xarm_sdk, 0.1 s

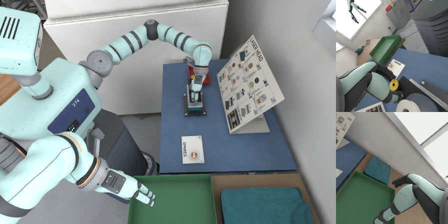R 480 -138 351, 0 0 -100, 100 0 0, 81, tips 13 -10 103, 18 89 104, 3 90 105. L 474 351 155, -1 2 -100, -18 98 2, 35, tips 12 -16 104, 18 -63 105, 4 -63 106. Base. Camera 636 -160 801, -32 48 -82, 91 41 -11
right.set_servo_cartesian([479.8, -138.4, 351.0, -179.8, 0.0, 90.0])
right.set_gripper_position(850)
right.move_thumb(12.6, -10.3, 103.3)
right.move_index(17.8, 89.0, 104.3)
right.move_middle(3.4, 89.6, 105.3)
left.set_servo_cartesian([473.6, 351.2, 155.4, 178.9, -0.6, -169.4])
left.set_gripper_position(369)
left.move_thumb(12.5, -15.5, 104.3)
left.move_index(17.8, -62.8, 105.1)
left.move_middle(3.9, -63.5, 105.8)
base.move(0.0, 0.0, 0.0)

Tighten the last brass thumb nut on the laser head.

right.set_servo_cartesian([479.9, -138.6, 351.0, -179.8, 0.1, 90.0])
left.set_servo_cartesian([473.8, 350.1, 155.9, 179.9, 0.1, -143.4])
left.set_gripper_position(374)
left.move_thumb(12.5, -15.4, 104.3)
left.move_index(18.0, -63.1, 104.9)
